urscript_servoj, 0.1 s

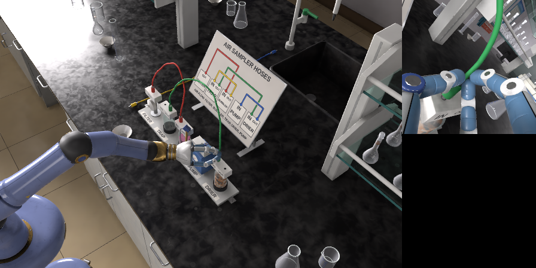R joints -16 59 12 82 40 -61 42, 801 167 1016, 98 -21 -4, -20 -95 25, 5, tips 0 -14 143, 8 6 147, -7 3 147. Torso joints 542. Base. Camera 587 -695 2152, 12 64 -76, 98 -18 0
servoj([-0.2845, 1.0267, 0.2062, 1.4228, 0.7042, -1.0679, 0.7398])
rq_move(247)
set_thumb([0.000, -0.014, 0.143])
set_index([0.008, 0.006, 0.147])
set_middle([-0.007, 0.003, 0.147])
set_torso([0.542])
set_base([0.000, 0.000, 0.0000])

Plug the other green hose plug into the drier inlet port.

servoj([-0.2849, 1.0425, 0.2048, 1.4117, 0.7000, -1.0682, 0.7442])
rq_move(255)
set_thumb([0.000, -0.014, 0.148])
set_index([0.007, 0.004, 0.147])
set_middle([-0.007, 0.004, 0.147])
set_base([0.000, 0.000, 0.0001])
